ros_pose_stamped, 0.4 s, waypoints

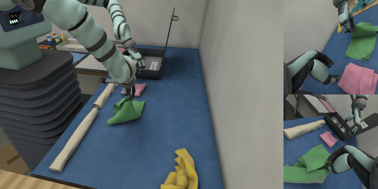R 466 9 98, 0 -8 -100, 1 100 -8, 0, tips 13 36 102, 18 47 104, 3 45 103. L 439 215 132, 3 -2 -100, -90 43 -3, 33, tips 12 -17 104, 18 -63 105, 3 -63 105. Base. Camera 662 -528 527, -21 79 -58, 97 25 0
right_pose: {position: {x: 0.4657, y: 0.0090, z: 0.0983}, orientation: {x: 0.006, y: 0.999, z: -0.041, w: 0.001}}
right_gripper: {position: 0.0000}
right_thumb: {thumb_x: 0.0131, thumb_y: 0.0362, thumb_z: 0.1023}
right_index: {index_x: 0.0177, index_y: 0.0470, index_z: 0.1043}
right_middle: {middle_x: 0.0032, middle_y: 0.0454, middle_z: 0.1032}
left_pose: {position: {x: 0.4395, y: 0.2147, z: 0.1316}, orientation: {x: -0.534, y: 0.845, z: -0.015, w: 0.008}}
left_gripper: {position: 0.0331}
left_thumb: {thumb_x: 0.0123, thumb_y: -0.0168, thumb_z: 0.1041}
left_index: {index_x: 0.0176, index_y: -0.0625, index_z: 0.1053}
left_middle: {middle_x: 0.0033, middle_y: -0.0625, middle_z: 0.1052}
base: {forward: 0.0000, left: 0.0000, turn_left: 0.000}

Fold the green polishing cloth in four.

right_pose: {position: {x: 0.4659, y: 0.0357, z: 0.0877}, orientation: {x: 0.008, y: 0.998, z: -0.055, w: 0.002}}
right_thumb: {thumb_x: 0.0140, thumb_y: 0.0436, thumb_z: 0.0994}
right_index: {index_x: 0.0171, index_y: 0.0416, index_z: 0.1025}
right_middle: {middle_x: 0.0033, middle_y: 0.0447, middle_z: 0.1028}
left_pose: {position: {x: 0.4394, y: 0.2144, z: 0.1317}, orientation: {x: -0.534, y: 0.845, z: -0.015, w: 0.008}}
left_gripper: {position: 0.0329}
left_thumb: {thumb_x: 0.0125, thumb_y: -0.0173, thumb_z: 0.1041}
left_index: {index_x: 0.0176, index_y: -0.0626, index_z: 0.1053}
left_middle: {middle_x: 0.0033, middle_y: -0.0626, middle_z: 0.1052}
base: {forward: -0.0001, left: 0.0000, turn_left: 0.000}
